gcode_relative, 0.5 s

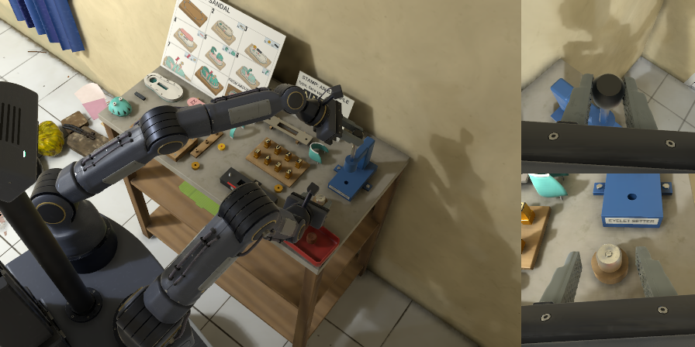R 625 -157 52, 78 25 -57, 31 -95 0, 54. L 744 -158 241, 58 -58 -57, -71 -71 0, 29. Base. Camera -33 -665 1354, 38 43 -82, 76 -65 0

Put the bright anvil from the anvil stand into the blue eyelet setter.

T1 G91 G1 X12.2 Y4.3 Z-13.3 A0.0 B0.1 C0.3 S53.8
T2 G91 G1 X0.4 Y-0.1 Z-0.2 A0.0 B0.0 C0.0 S0.0
